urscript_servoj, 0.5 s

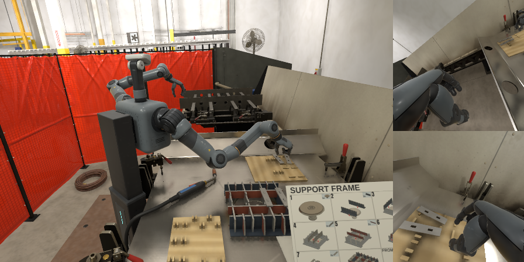R joints 23 33 12 81 13 -76 53, 637 -528 127, 22 22 -95, 56 -82 -6, 20, tips 17 21 123, 26 71 125, 6 44 75, -13 40 66. L joints 74 101 -45 126 103 -69 28, 515 241 425, 0 -1 -100, -92 39 0, 45, tips 17 -16 123, 26 -78 125, 6 -77 125, -15 -78 121. Torso joints 807. Base. Camera -541 -1021 714, 65 68 -34, 70 -71 -5
servoj([0.4021, 0.5688, 0.2033, 1.4176, 0.2239, -1.3250, 0.9216]) # right
rq_move(201) # right
set_thumb([0.017, 0.021, 0.123]) # right
set_index([0.026, 0.071, 0.125]) # right
set_middle([0.006, 0.044, 0.075]) # right
set_ring([-0.013, 0.040, 0.066]) # right
servoj([1.2968, 1.7587, -0.7799, 2.1949, 1.7922, -1.1990, 0.4891]) # left
rq_move(136) # left
set_thumb([0.017, -0.016, 0.123]) # left
set_index([0.026, -0.078, 0.125]) # left
set_middle([0.006, -0.077, 0.125]) # left
set_ring([-0.015, -0.078, 0.121]) # left
set_torso([0.807])
set_base([0.000, 0.000, 0.0000])

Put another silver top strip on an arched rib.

servoj([0.5405, 0.5171, 0.1197, 1.1544, 0.1870, -1.1478, 0.9707]) # right
set_index([0.025, 0.071, 0.125]) # right
set_middle([0.006, 0.044, 0.074]) # right
servoj([1.2972, 1.7600, -0.7791, 2.1968, 1.7935, -1.1992, 0.4900]) # left
set_index([0.027, -0.078, 0.125]) # left
set_ring([-0.015, -0.078, 0.120]) # left
set_base([0.000, 0.000, -0.0003])
